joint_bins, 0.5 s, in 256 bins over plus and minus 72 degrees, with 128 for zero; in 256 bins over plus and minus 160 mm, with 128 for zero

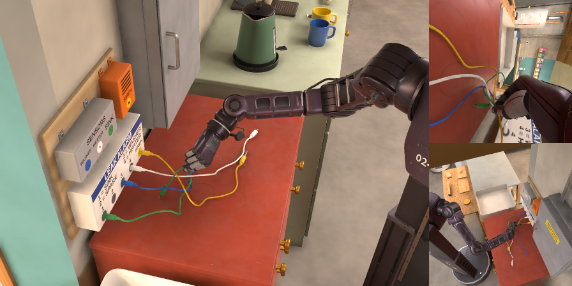R joints -34 32 47 87 97 -48 -129, 287 -542 89, 57 -51 -65, 67 74 0, 0, tips 14 34 105, 14 42 105, 5 38 53, -8 35 48, -18 34 43. Torso joints 888. Base. Camera 840 211 991, -49 -57 -66, -76 65 0

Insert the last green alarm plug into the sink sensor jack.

125 114 129 158 64 145 202 0 128 128 128 128 128 128 128 128 128 128 129 127 128 128 128 128 128 128 128
